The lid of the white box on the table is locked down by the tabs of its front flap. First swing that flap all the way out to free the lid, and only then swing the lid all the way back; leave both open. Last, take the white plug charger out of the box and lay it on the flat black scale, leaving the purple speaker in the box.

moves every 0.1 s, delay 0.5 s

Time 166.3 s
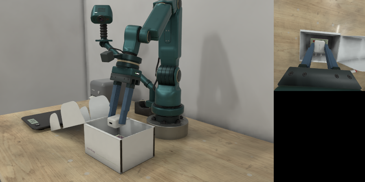C512 R485549400480596480429500570035

R500500500
R494493506500504500500
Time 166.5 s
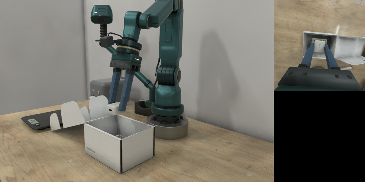C512 R485544400481596481429500570035

R485479517500511500500
R473472530501518501500
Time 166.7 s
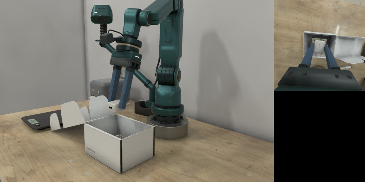C512 R485543400481596481429500570035

R465475541502522501500
R460485547503523501500
R457493550503524501500
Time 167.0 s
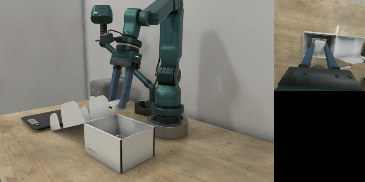C512 R485543400480596481429500571035

R456499551503524501500
R456503552503524501500
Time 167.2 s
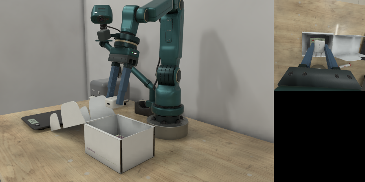C512 R481538404479596482436500577035

R456507553503523501500
R455510553502523501500
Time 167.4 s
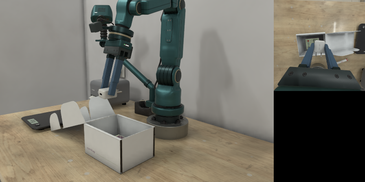C512 R475535412477596486447499585035

R455513552502523501500
R456515552501523501500
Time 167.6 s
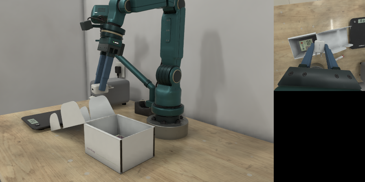C512 R468534420475596491459498591035

R456518551501522501500
R457521551500522501500
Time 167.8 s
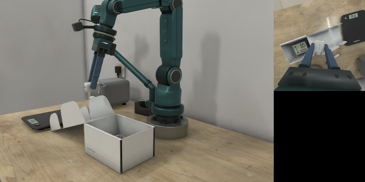C512 R460535428474596495471497596035

R458524549500521502500
R459527548499521502500
